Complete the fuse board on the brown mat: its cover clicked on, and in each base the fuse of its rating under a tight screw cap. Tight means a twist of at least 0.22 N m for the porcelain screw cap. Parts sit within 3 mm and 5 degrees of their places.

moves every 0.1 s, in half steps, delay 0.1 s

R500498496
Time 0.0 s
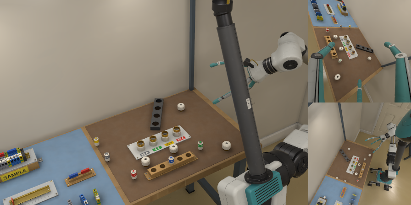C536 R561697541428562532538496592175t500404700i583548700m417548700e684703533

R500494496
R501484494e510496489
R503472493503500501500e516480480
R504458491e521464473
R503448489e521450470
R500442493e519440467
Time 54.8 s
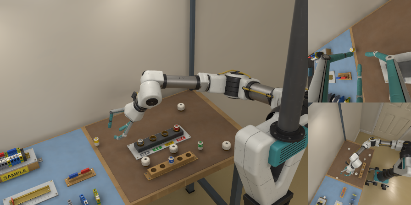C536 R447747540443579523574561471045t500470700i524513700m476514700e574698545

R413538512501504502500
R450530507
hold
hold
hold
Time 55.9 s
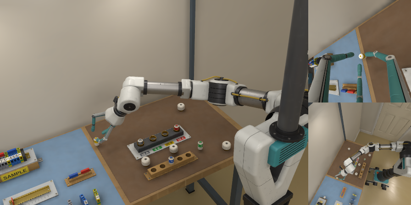C536 R429754543443579524573562470042t500473700i524513700m476514699e560698535

R474536507
R483522503
R492510503
hold
hold
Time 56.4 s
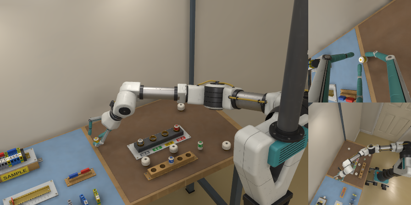C536 R424760545443579524573562469042t500473700i524513700m476514699e555700530

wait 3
Ri496499501m503498501
hold
Ri496498501m503498501
Ri495497500m504498501
Ri495497500m504497501
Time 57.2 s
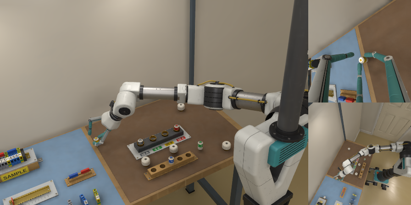C536 R424760545443579524573562470037t500473700i520512701m480512700e555700530

Ri495497500m505497500
Ri495497500m506496500
Ri494496499m507496499
Ri493496499m508497499
R500498496m507498498
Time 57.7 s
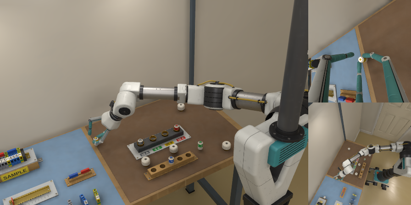C536 R424760545443579524573562470029t500473700i515507701m484507701e555700530

Ri493499498m507499498
Ri493500498
R501498497
hold
R512488500i495500499m505500499
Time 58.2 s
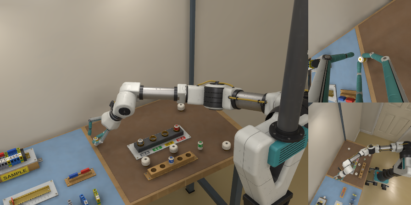C536 R424760545443579524573562470028t500473700i515507701m485507701e555700530

R531470500
R561454504
R593448505i495499499
R616454508
R628460509
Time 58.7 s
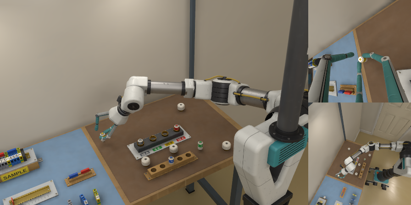C536 R435754546443578524572562470029t500473700i515508702m484508702e564699537

R633466509499498498500
R633470509
R633474509
R633478509
R635482508
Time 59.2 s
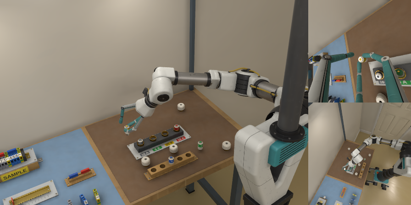C536 R464747548443578524572562470029t500473700i515508702m485508702e589699551

R635486508
R633490509
R630496508499498498500e633490513
R617508507e624492505
R593520505
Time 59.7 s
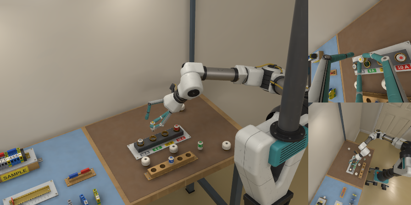C536 R492745551443579523573562470029t500473700i515508702m485508702e616699557

R562524501
hold
hold
R501498497
hold
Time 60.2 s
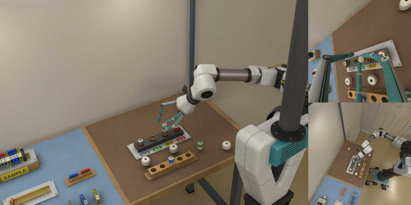C536 R503749551443579523573561470029t500473700i515508702m485508702e630699556

hold
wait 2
R499512498502500499500
R499526498504500500500
R498536497
R500534496504500500500
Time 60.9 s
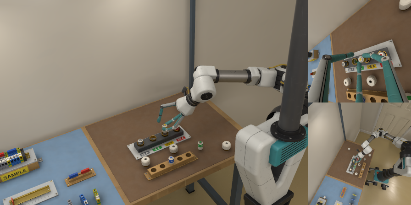C536 R503751551443579524573561471029t500473700i515508702m485508702e630699556

R500532496
R501528497
R501520497
hold
hold
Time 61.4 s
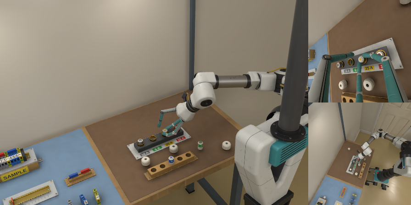C536 R503758551443579525574562472029t500473700i515508702m485508702e630703555

hold
R499498498i496499499m504500499
Ri499500500m501500500
Rt500499500i501500500m499500500
R502494496500498500500t500498500i501501500m499501500
R520480490499494498500t500497500i502501500m498502500
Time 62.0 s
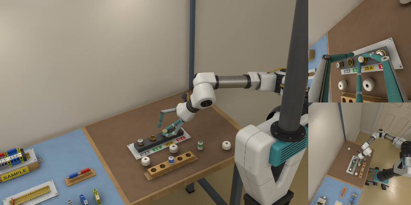C536 R503758551443579525574562472030t500472700i516508702m483508702e630703555

R542462481500488496500t500497500i502502500m498502500
R575454469498476489500t500495500i505504499m495503499
R601458458498464485500i508506499m492505499
R620468453497452483500t500499499i506504498m494504498
R625478450496448486500t500503500i503502499m497503499
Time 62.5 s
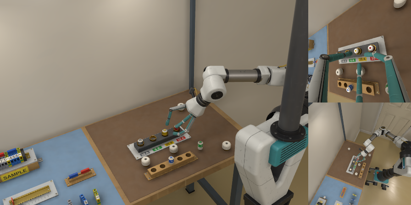C536 R516751546445582515581557483045t500466700i523513701m477512701e640698555

R624488449494446490500t500504500m500501499
R617498450495450492500t500504501i499500500e620464458
R596512457494462494500t500504500m501500500e598472460
R569524464495474496500
R537522477
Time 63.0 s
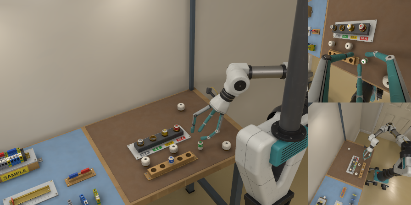C536 R541751535449586494585551511043t500472700i524514700m476514700e664689548

R516512488499494498500
hold
hold
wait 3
R490514495
R481528493
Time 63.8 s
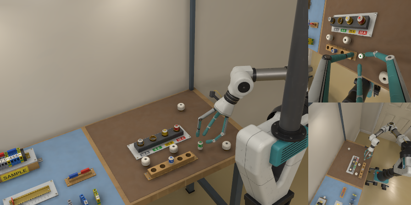C536 R544753533450586492585551514042t500473700i524514700m476514700e669689546

R475540490
R476536492
R484524493
hold
R498502497
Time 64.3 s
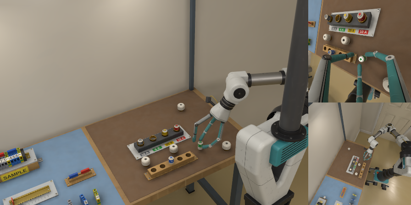C536 R540760532450586491585551514042t500473700i524514700m476514700e664693547

hold
hold
Ri496498501m503498501
hold
Ri496498501m504498501
Ri495497500m505497500
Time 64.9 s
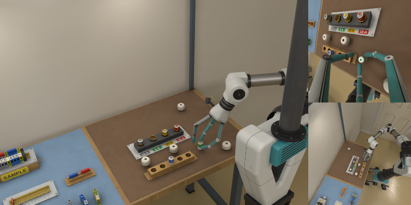C536 R540761531450586492585551514039t500473700i521512701m478513701e664693547

Ri494497500m505497500
Ri494496500m506497500
Ri494496499m506497499
Ri493496498m507496499
Ri492497498
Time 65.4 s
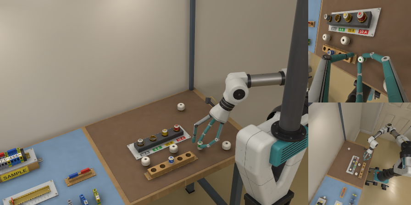C536 R540761531450586492585551514029t500473700i515508701m484509701e664693547

Ri492499498
Rm507499499
Ri494500499m507499498
Rm508499498
hold
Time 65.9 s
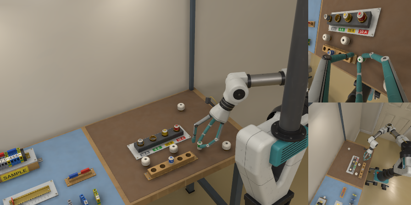C536 R540761532450586492585551514028t500473700i514507701m484507702e664693547

R490488499500502500500i494499499m506499499
R472468504500504500500
R445452511500508500500m505499499
R416446517498512501500i494499498
R393450522497516499500
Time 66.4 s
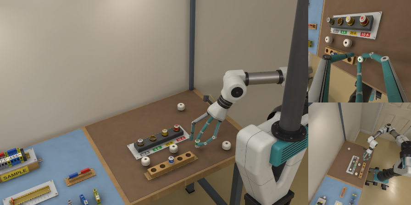C536 R536757532450586492585551512028t500473700i515507702m484508702e660693549

R382454522496520500500e386502536
R376460524497522502500
R376468524497522502500
R377476525497522502500
R377484525497520502500
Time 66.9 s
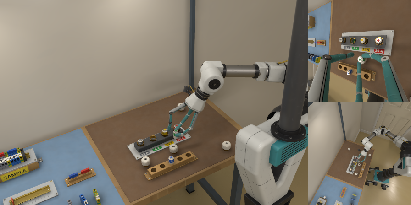C536 R512748538449586497586551498028t500473700i515507701m484508702e636694557

R391498521499516503500
R414512516499512503500
R444518509
R473514505
hold
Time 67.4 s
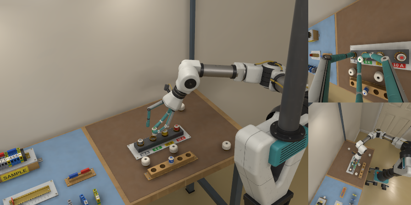C536 R490748544448585501585552488028t500473700i515507701m484508702e615696557

hold
hold
hold
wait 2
R498510497
R498522497501500502500
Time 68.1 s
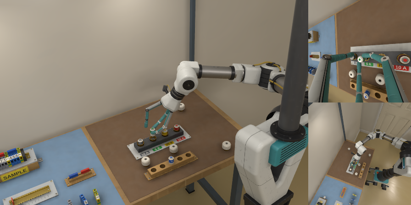C536 R489749544447585501584552488028t500473700i515507701m484508702e615697557

R498532497
R501532497
R501530497
R501528497
R499518498
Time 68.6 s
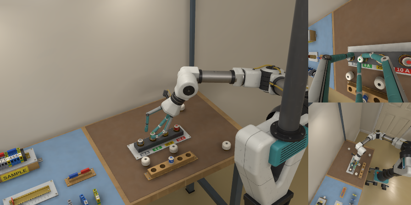C536 R489756544447585501584553488028t500473700i515507701m484508702e615700556

hold
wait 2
Ri496499499m504499499
Ri499500500m501500500
Rt500499500i501500500m499500500
R501496494502496499500t500498500i501501500m499501500
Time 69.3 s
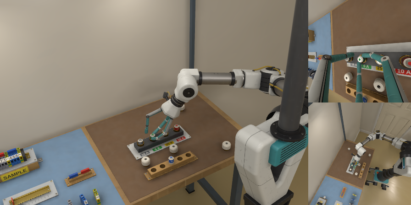C536 R489758544447585501584553488029t500473700i515507702m483508702e616701556

R511486488508486495500t500497500i502501500m498501500
R523476481518470487500t500497500i502502500m498502500
R532472475527452479500t500495500i505504499m495503499
R533478474532434473500t500492500i511508499m489507498
R532486475535424469500t500495500i510507499m491506498
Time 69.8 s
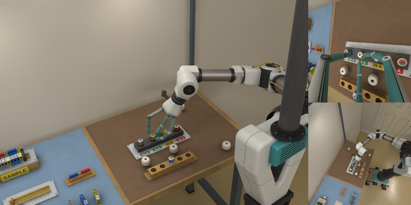C536 R493755541454589501588546510040t500467700i519510701m479510702e615697557

R530492476533420470500t500499500i506504499m495504499
R530494476530418469500t500503500i501501499m500501499
R529496475525416468500t500504500
R528496477522414467500t500504500
R527500476518412468500t500503500
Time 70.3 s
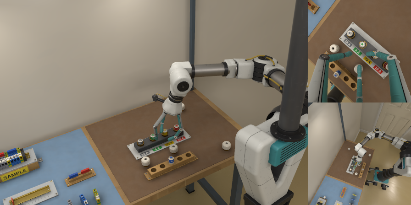C536 R501755537475597500571519568051t500467700i527515700m473515700e607688558

R531504474513412468500
R531506474510414470500
R533516474506426475500
R530522476504444481500
R523520483501466487500
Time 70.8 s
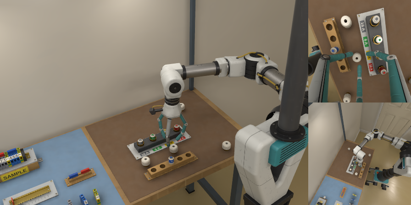C536 R509757532496600499521501598050t500469700i527515700m473515699e598684557

hold
hold
hold
hold
hold
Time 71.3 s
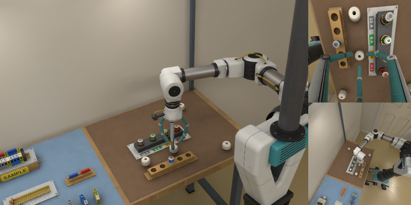C536 R512759530500600500511500599050t500469700i527515700m473515699e597684557

hold
hold
hold
hold
R501514497
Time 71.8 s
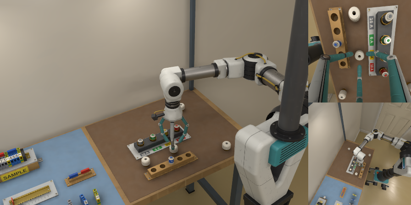C536 R512759530500600500511500599050t500469700i527515700m473515699e597684557

R502532499
R502542499
R501540497
R501526497
hold
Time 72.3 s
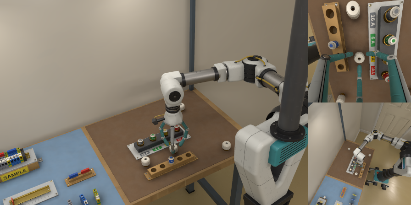C536 R512766531500600499511501599050t500469700i527515700m473515699e597687557

R499502498
hold
hold
Rt500505500i496498500m504498500
Rt500511500i491495500m509495500
Rt500503499i496498499m504498499
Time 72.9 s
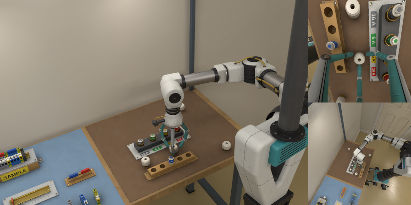C536 R512767531500600500511500599045t500472700i525514700m475514699e597688556

Rt500509498i488493497m512494497
R501498497500498500500t500516495i480488493m520489493
Rt500521494i475486491m525486491
Rt500519494
R497494499500496500500t500518494i477486491
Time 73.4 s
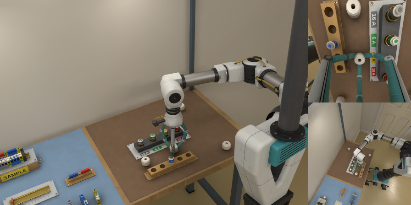C536 R512767531500600499510501599030t500479698i518511699m481511698e597688556

R486476504500484500500
R474456511500464500500t500517495
R459444521502434499500
R449442525502406499500
R444446528500390500500
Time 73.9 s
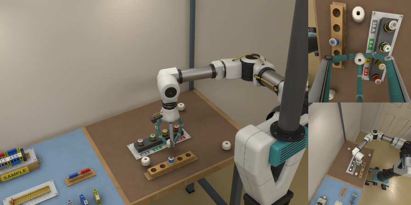C536 R508760533500600500485501599030t500479698i518511699m481511698e594685556

R443450529500382500500
R440454533501380502500
R437460532501384502500
R440472533501408502500
R449486527500436500500
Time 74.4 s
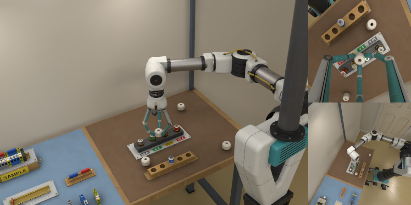C536 R495751540500600500416500554030t500479698i518511699m481511698e584678554

R466496517500466500500
R483498506503484501500
hold
hold
hold
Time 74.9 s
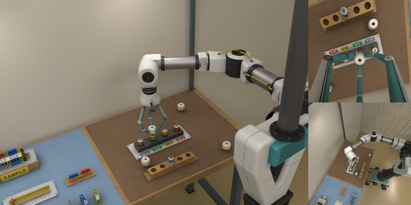C536 R489750544500600500406500534030t500479698i518511699m481511698e578676551

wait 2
R501506497499500498500
R500516496
R500524496
R500526496i477485491m524488491
R501526497
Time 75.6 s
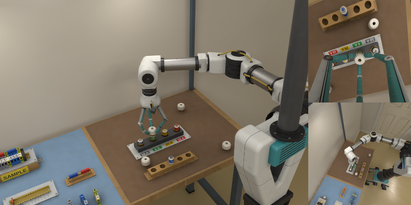C536 R489752544501600500406501535030t500479698i518511699m481511698e578678551

R501526497
R501518497500506500500
R500508496500520500500
R501500497500560500500
R501500497500602500500
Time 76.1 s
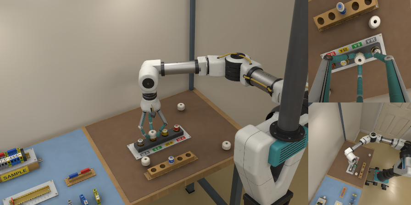C536 R490757544501600500407501538030t500479698i519511699m482512698e578680551

R501500497500632500500
R501500497500644500500i475487491m523486491
R501500497500646500500
R501500497500646500500
R501500497500646500500
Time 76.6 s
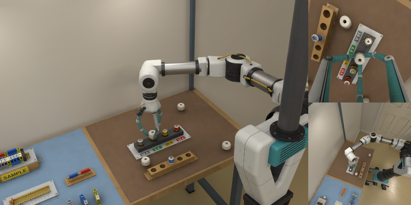C536 R490757544500600499470501596030t500479698i519511699m482512698e578681551

R501500497500646500500
R501500497500646500500
R501500497500646500500
R501500497500646500500
R501500497500646500500
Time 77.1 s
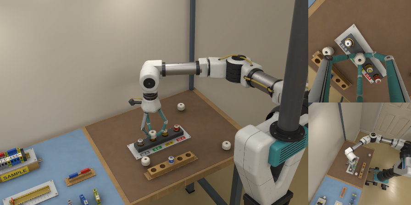C536 R489757544499600499570501572030t500479698i519511699m482512698e579682551

R501500497500646500500
R501500497500646500500i474488490m522486491
R501500497500646500500
R501500497500646500500
R500500496500646500500
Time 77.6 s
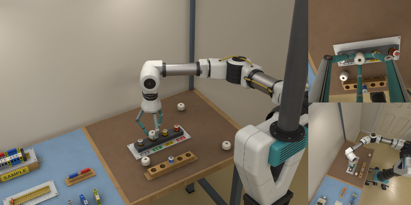C536 R489757544499600500596501473030t500479698i519511699m481511698e579684551

R500498496500648500500
R500498496500648500500
R500498496500646500500
R500498496500646500500t500517495i476487491m524487491
R500498496500646500500
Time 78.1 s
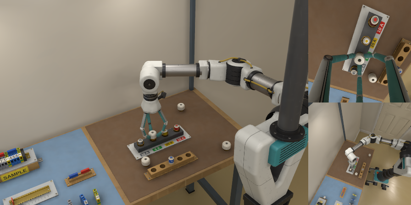C536 R489757544499600501521501402030t500479698i518511699m481511698e579686550

R500498496500646500500
R500498496500646500500
R501498497500646500500
R501498497500638500500
R501498497500598500500
